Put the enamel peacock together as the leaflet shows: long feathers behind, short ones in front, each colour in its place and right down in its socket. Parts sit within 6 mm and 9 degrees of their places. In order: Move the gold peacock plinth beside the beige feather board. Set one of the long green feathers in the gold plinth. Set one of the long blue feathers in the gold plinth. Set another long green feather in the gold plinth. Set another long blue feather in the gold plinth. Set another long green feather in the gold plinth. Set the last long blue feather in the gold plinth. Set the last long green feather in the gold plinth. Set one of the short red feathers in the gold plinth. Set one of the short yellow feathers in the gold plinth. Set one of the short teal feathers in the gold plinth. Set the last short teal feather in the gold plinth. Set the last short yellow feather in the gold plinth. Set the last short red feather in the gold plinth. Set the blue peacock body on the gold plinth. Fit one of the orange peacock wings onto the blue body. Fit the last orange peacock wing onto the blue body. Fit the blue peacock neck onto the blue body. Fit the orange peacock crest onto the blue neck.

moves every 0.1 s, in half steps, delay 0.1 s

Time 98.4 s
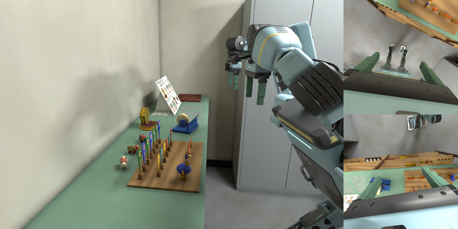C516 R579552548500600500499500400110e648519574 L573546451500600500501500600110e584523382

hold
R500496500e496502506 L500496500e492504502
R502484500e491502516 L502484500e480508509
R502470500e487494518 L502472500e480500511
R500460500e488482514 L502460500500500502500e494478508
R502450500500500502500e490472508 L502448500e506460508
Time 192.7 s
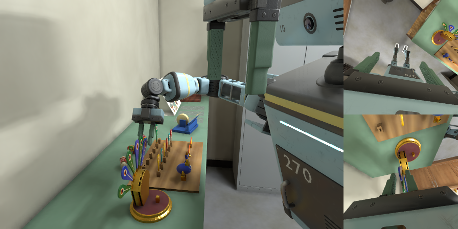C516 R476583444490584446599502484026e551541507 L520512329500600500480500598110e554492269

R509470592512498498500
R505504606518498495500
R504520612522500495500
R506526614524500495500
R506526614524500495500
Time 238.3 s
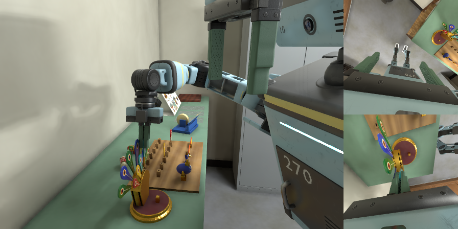C516 R478578423495598482599502484003e531527493 L521512329500600500480500598110e554492269

R500502504500500498500
hold
hold
hold
hold
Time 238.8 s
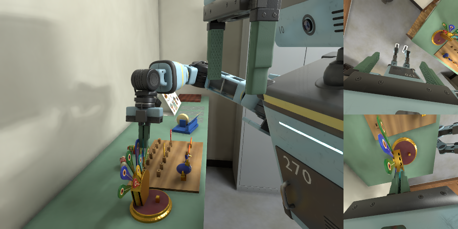C516 R477578424495598481599502484003e531527493 L520512329500600500480500598110e554492269

hold
R502504502502500498500
R502508502
R502514500502500498500
R500500500500500500500
R500500502500500498500
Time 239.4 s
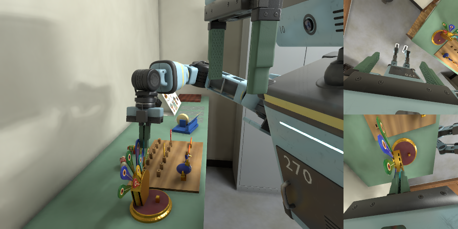C516 R478578424495598482599502484003e531527493 L521512329500600500480500598110e555492269

hold
hold
hold
hold
hold
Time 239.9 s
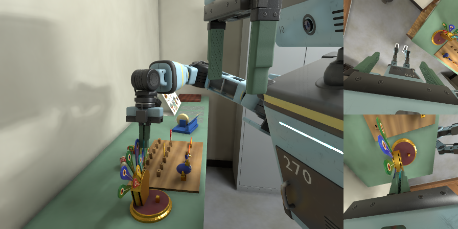C516 R478578424496598482599501484003e531527493 L521512329500600500480500598110e555492269

R498504500
R500508498
R500510496
R500510498500498498500
R500510498
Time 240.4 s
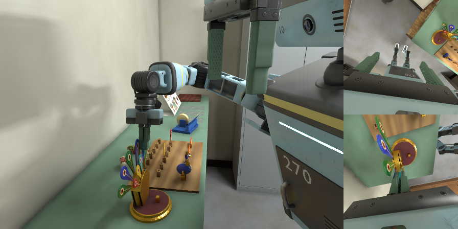C516 R478580424496598482599501484003e531528493 L520512329500600500480500598110e555492269

R500510498
R500510498
R500512498
R500512498
R500510500
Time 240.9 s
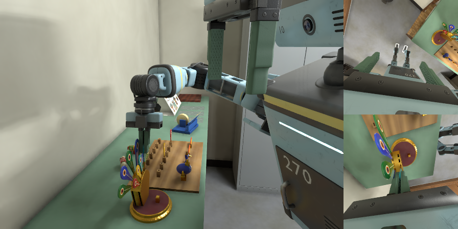C516 R478583423497598482599500485003e530528492 L520512329500600500480500598110e555492269

R500510500
R500510498
R500512498
R500512498502500500500
R500510498
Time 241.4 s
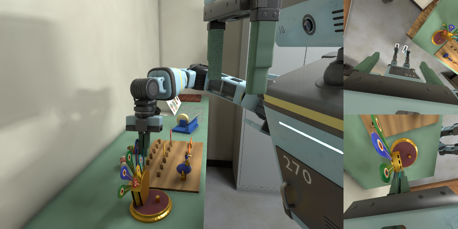C516 R477586423497598482599500485003e530529492 L520512329500600500480500598110e555492269

R500510498
R500510498
R500500500
hold
hold
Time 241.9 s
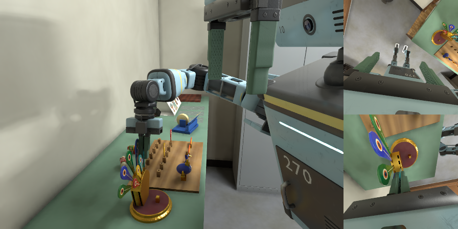C516 R477587422497598482599500485003e529530492 L520512329500600500480500598110e555492269

hold
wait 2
R500500500500500500510
R500500500500500500507
hold
hold
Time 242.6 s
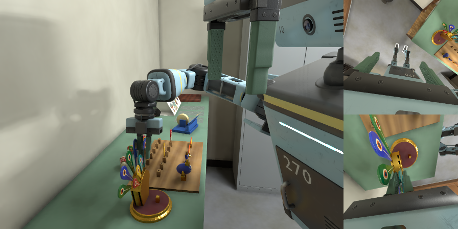C516 R477587422497598482599500485012e529530492 L520512329500600500480500598110e555492269

hold
hold
R502480504
R504456508
R516436511
R531430517500500500516
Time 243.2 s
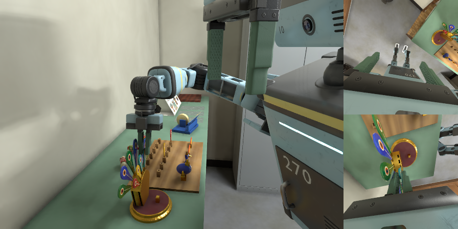C516 R478582423497598482599500484010e530529492 L520512329500600500480500598110e554492269

R532460549502500500500
R527502583506500498500
R519524599508500498500e555532540
R513528600508498498500e555530536
R513532600508498498500e553534532
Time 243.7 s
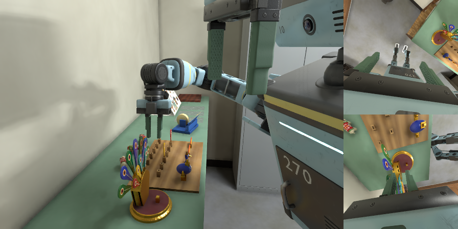C516 R485576439497599486599501484026e542532501 L520512329500600500480500598110e554492269

R513536598508500498500
R513540598508500500500
R513544596508500500500
R513548594508500498500
R513550592508500498500
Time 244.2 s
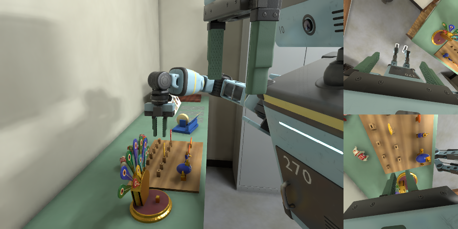C516 R488586467498600492599501485026e556542509 L520512329500600500480500598110e555492269

R511550586508500500500
R511550580508500500500
R508540560506500500500
R505530542504500500500
R503516520
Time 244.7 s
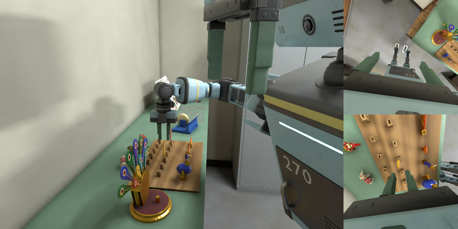C516 R491599489500600498599500485026e566548511 L520512329500600500480500598110e554492269

hold
hold
hold
hold
R498512500
R496524498
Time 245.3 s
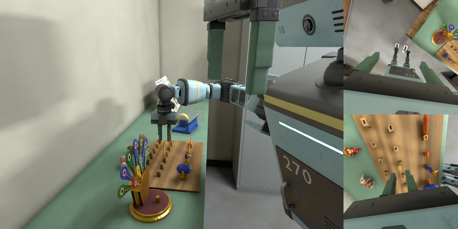C516 R491601491500600499599500485026e567549512 L520512329500600500480500598110e554492269

R496534498
R496538498
R500534498
R500526500
R500514500
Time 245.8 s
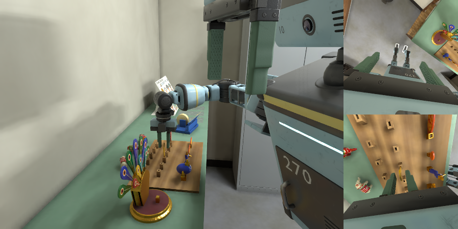C516 R491609491500600499599500485026e566549511 L520512329500600500480500598110e554492269

hold
hold
R500500500500500500474
hold
hold
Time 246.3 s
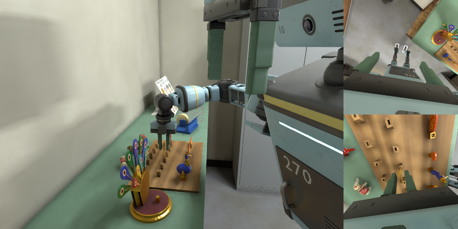C516 R491611491500600499599500486015e566549511 L520512329500600500480500598110e554492269

hold
hold
hold
R500480500
R500456498
R500430490498500500500
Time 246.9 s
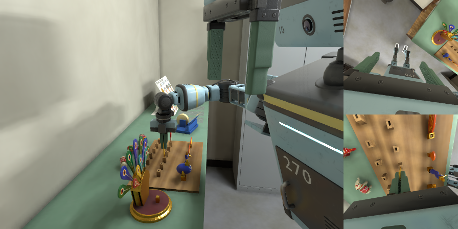C516 R490608491500600499599500486003e566549511 L520512329500600500480500598110e554492269

R497416478494500500500
R490422450486500502500
R487440422478500503500
R485456404472500505500
R483464397468500505500
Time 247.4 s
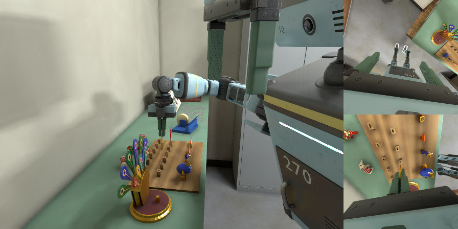C516 R489589477498599487599500485003e563546511 L520512329500600500480500598110e555492269

R483470395468502505500
R483468393468502505500
R483468395468500505500
R483472399470500505500e474484491
R481484413474502505500e476480491 Le502496500
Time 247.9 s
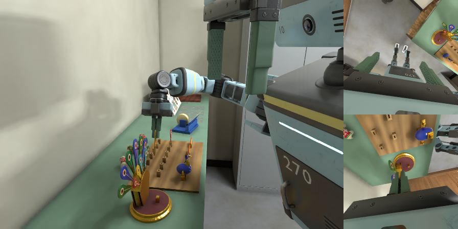C516 R484581448493591459599500485003e556543509 L520512329500600500480500598110e554492269

R482500433482502505500
R483516455490500502500
R485524474496500500500
R490518490
hold
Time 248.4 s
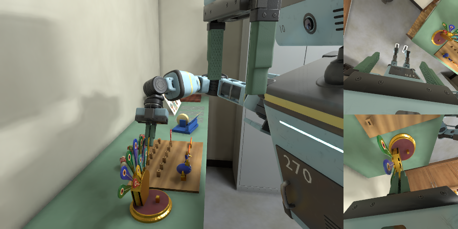C516 R480583434492586449599500484003e550540506 L520512329500600500480500598110e555491269

hold
hold
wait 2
R500504498
R500506496500502500500
R498508494
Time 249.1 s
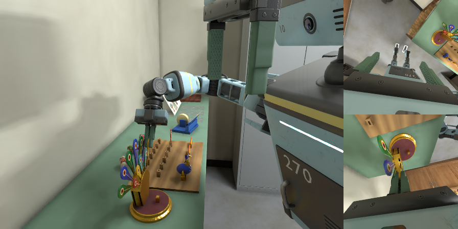C516 R480583434491586449599501484003e549540506 L520512329500600500480500598110e555491269

R498510494
R500510496
R500510496
R498508496
R498508494
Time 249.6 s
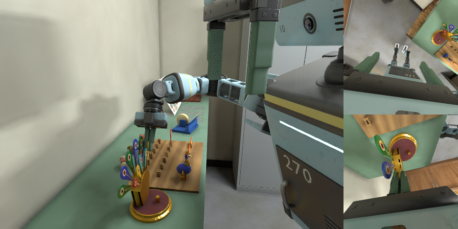C516 R480586433491586449599501483003e548540506 L520512329500600500480500598110e555491269

R500510494
R500510494
R500510496
R498510496
R500510496
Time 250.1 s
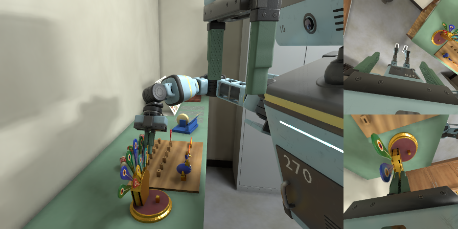C516 R479588431491585449599501483003e547540505 L520512329500600500480500598110e555491269

R500508496
R498510496
R498510496
R500500500
hold
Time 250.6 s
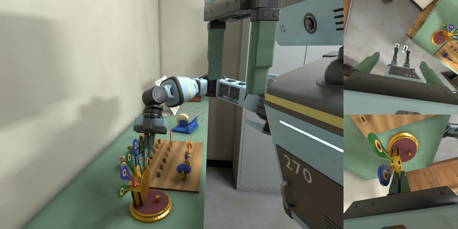C516 R479590430491585449599501483003e546540505 L521512329500600500480500598110e555491269

hold
hold
hold
hold
R500500500500500500510
R500500502500500500507
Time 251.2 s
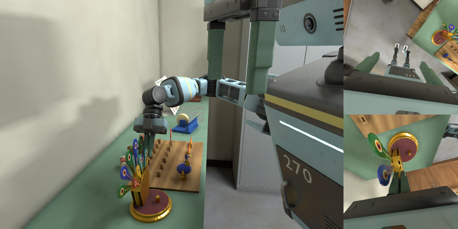C516 R479590430491585449599501483003e547540505 L520512329500600500480500598110e555491269

hold
R500500500
hold
hold
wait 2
R502482512
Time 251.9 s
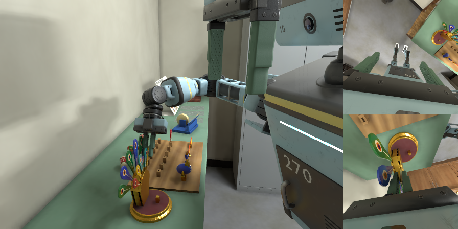C516 R479590430491585449599501483010e547540505 L520512329500600500480500598110e555491269

R507462524
R521444533
R537440543502500500516
R536468567508500498500
R527504591514498498500
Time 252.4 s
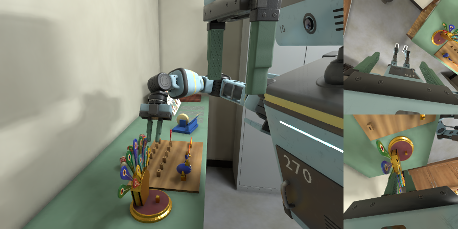C516 R485578439490586450599501483026e553541508 L520512329500600500480500598110e555491269

R517524603516498495500
R513528608516500495500
R513528608518500497500
R515528606518498497500
R513528606518498495500e524516503
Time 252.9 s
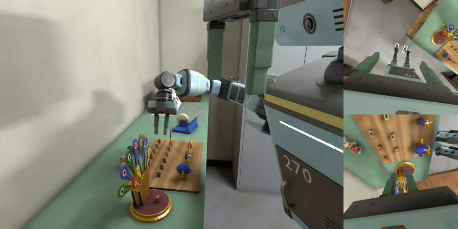C516 R489584468493593463599501484026e565546511 L520512329500600500480500598110e555491269

R513528608518500495500e522516501
R513528608518500497500e522514501
R511524606518500497500e516508501
R513528608518500497500
R513528606518498497500
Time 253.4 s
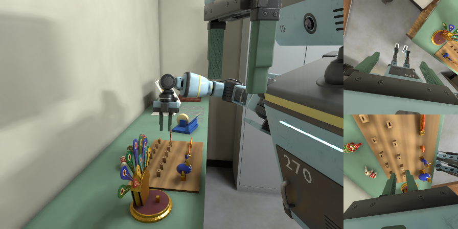C516 R493591497496598478599500484026e571550512 L521512329500600500480500598110e555491269

R513526608520498497500
R511526606520500497500
R511524604518500497500
R511522598516500497500
R508518576514500498500
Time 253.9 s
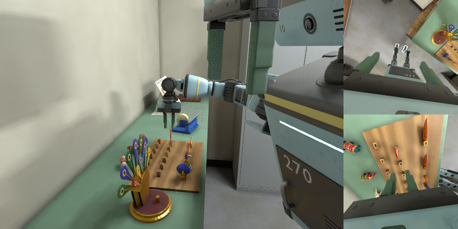C516 R496598526499600494599500485026e573550512 L520512329500600500480500598110e555491269

R506512552510500500500
R501506526506500500500
hold
hold
hold
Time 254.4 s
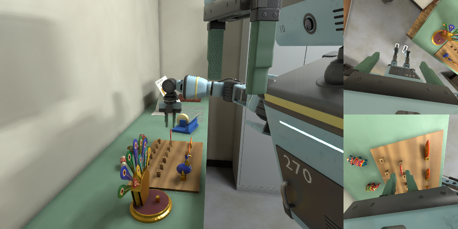C516 R497600536500600500599500485026e571549512 L520512329500600500480500598110e555491269

hold
R500514500
R502528498e504508498
R502536498e506512498
R500538500
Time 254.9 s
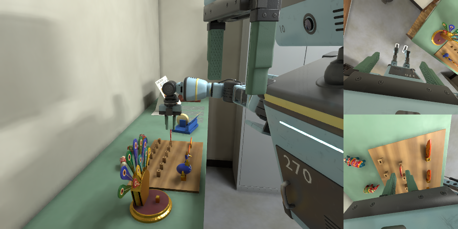C516 R497604535500600500599500485026e572549512 L520512329500600500480500598110e555491269

R500536500
R502528500
R500514500
hold
hold
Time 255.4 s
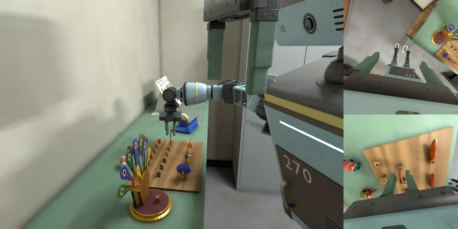C516 R497611535500600500599500485026e571550512 L520512329500600500480500598110e555491269

R500500500500500500474
hold
hold
hold
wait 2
R500476498
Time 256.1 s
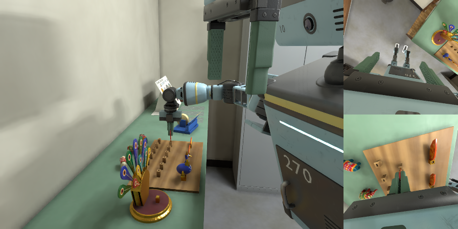C516 R497611535500600500599500485003e571550512 L520512329500600500480500598110e555491269

R500450496
R497426484496500502500
R495414464490500502500
R490434432480500503500
R483464401472500503500
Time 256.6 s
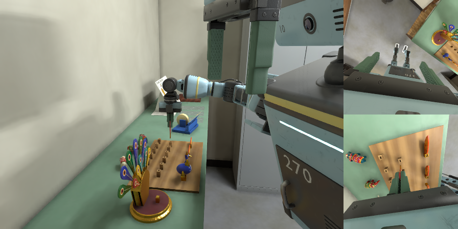C516 R497596532499600497599501485003e572549512 L520512329500600500480500598110e555491269

R480484385466500505500e500506498
R482492381464500505500e500508500
R482492381464500505500e500504500
R482492379466500505500e498506498
R480492381466502505500
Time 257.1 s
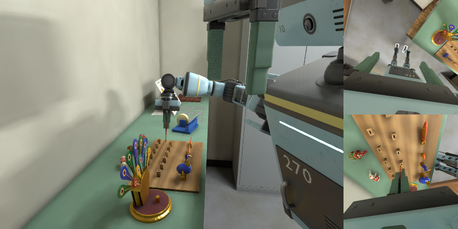C516 R492591501495595468599500485003e572550512 L520512329500600500480500598110e555491269

R480492381464502505500
R482492383464500505500
R480490381464500507500
R480490383464502507500
R480492385466502505500
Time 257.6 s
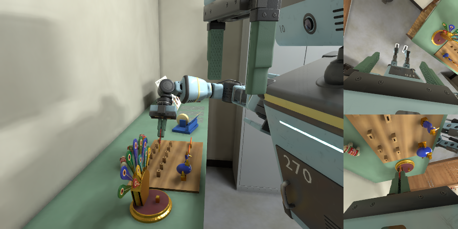C516 R488588469490580441599501485003e570550512 L520512329500600500480500598110e555491269

R481498403474502505500
R479506421480502503500
R480516445488500502500
R483520463
R489514482498502500500
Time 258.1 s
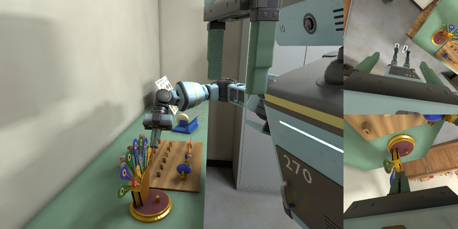C516 R483589444488565425599500484003e563547511 L520512329500600500480500598110e555491269

hold
R500500500500500500500
R500500500
hold
hold
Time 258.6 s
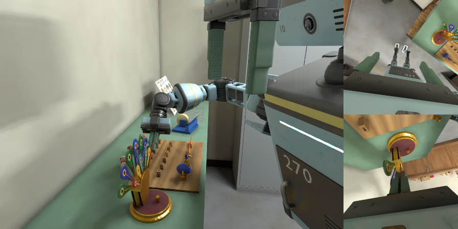C516 R482591442487564424599500484003e561547510 L520512329500600500480500598110e555491269

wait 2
R498504498
R496506494500502500500
R496508492
R498508492
R500506492
